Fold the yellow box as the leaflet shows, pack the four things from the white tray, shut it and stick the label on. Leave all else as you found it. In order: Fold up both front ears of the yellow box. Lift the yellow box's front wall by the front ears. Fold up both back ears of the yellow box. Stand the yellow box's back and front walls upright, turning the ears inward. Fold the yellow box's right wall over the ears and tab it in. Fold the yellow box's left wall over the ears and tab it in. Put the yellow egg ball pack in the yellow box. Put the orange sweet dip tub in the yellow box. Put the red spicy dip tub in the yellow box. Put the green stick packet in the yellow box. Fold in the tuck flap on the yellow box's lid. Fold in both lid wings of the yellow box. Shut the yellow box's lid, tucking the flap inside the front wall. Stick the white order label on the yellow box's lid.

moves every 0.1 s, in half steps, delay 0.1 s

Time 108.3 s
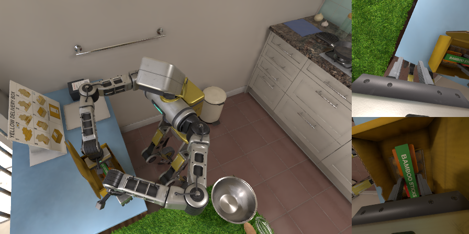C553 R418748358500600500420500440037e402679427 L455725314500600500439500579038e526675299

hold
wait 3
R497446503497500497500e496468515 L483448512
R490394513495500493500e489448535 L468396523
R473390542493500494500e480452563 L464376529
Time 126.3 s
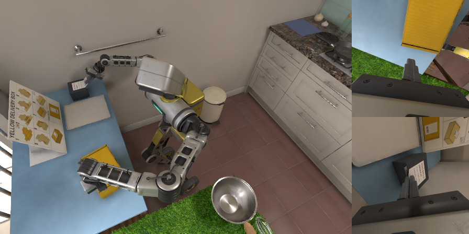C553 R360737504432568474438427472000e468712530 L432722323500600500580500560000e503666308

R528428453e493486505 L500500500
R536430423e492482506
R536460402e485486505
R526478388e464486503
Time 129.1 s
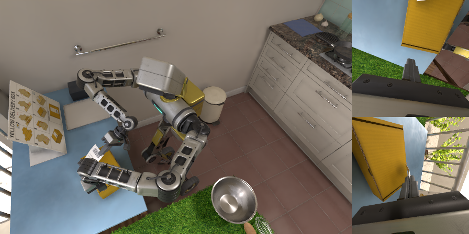C553 R421719361432558455464420452000e406660428 L432722323500600500580500560000e503666308

R508500492500498500500
hold
hold
R502520504 L478504520500464500510
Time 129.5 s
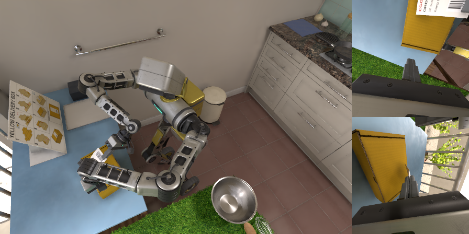C553 R424719358432558454465420452000e408661424 L432722323500600500580500560000e503666308

R505540507 L457508541500426500500e456490528
R509546511500498500500 L450510550500414500500
R515544513 L452506549500414500506
R516544512 L452508549500414500500
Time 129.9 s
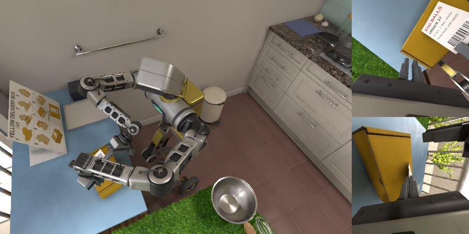C553 R426726359433558454465420452000e408665422 L425724330500600500547500588010e495665313

R513544510 L451512548500412500505e449496544
R509538505 L455518548500412500500e454498544
R504526505 L458522549501414502506e457502543
R502514504 L466534547501422502500
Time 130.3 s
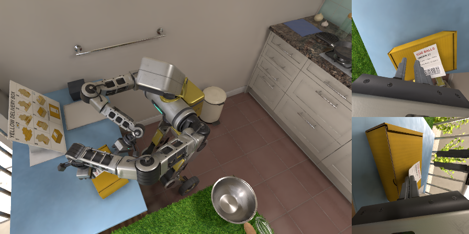C553 R428735361433558453465420452000e409671418 L414726341500600500482500598021e483664322

R501506502 L474540544500436500503
L483540536500462500500
L489536524
L494534511
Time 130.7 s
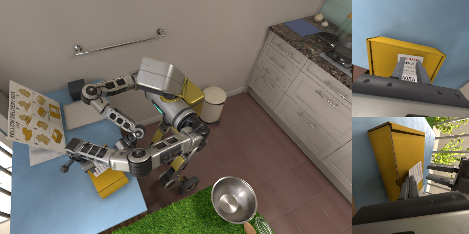C553 R429736361433557453465419452000e409672417 L409733350500600500441500581030e476668330

L497532503
L500520500
R500502500502500499513
R500500500
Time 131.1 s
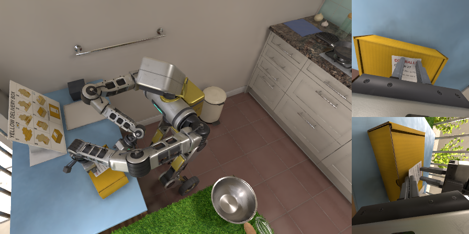C553 R429736361432557453465419452000e409672417 L408740353500600500440500580030e475671330

R500494500
hold
R501494502e504490498
R516482512e510484493
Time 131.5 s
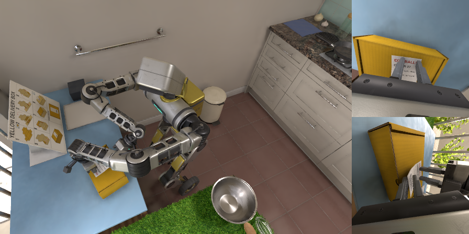C553 R429736361433557453465420452013e409671417 L408740353500600500440500580030e475671330

R536476528
R536500543e513498485
R523534549e519500479
R503564538e515520478
